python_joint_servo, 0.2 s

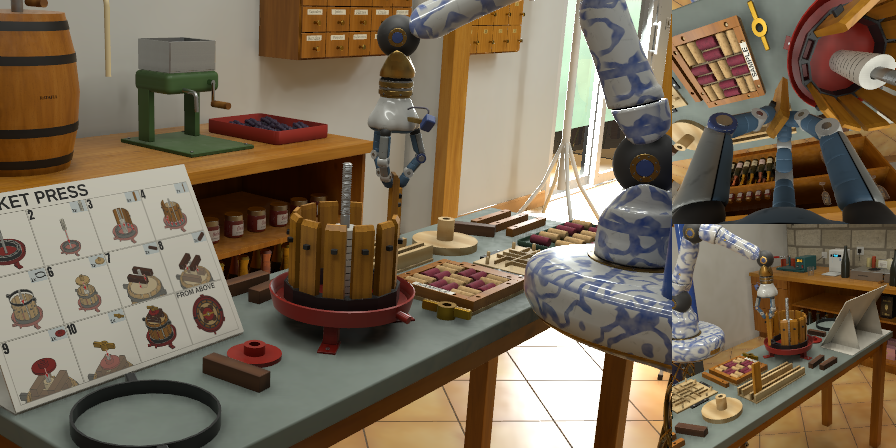R joints -14 17 13 102 -5 61 -13, 451 186 236, 0 0 -100, 74 68 0, 6, tips 0 -19 146, 5 4 145, -6 4 145. Torso joints 520. Base. Camera -416 1544 572, 57 -78 -25, -80 -59 4
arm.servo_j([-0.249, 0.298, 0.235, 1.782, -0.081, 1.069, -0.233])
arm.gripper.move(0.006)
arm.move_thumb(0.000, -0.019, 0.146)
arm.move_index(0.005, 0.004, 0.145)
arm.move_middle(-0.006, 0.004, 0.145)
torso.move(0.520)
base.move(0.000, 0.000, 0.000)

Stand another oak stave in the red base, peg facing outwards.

arm.servo_j([-0.314, 0.279, 0.296, 1.799, -0.081, 1.080, -0.255])
arm.gripper.move(0.000)
arm.move_thumb(0.000, -0.009, 0.141)
arm.move_index(-0.007, -0.004, 0.137)
arm.move_middle(0.006, -0.004, 0.137)
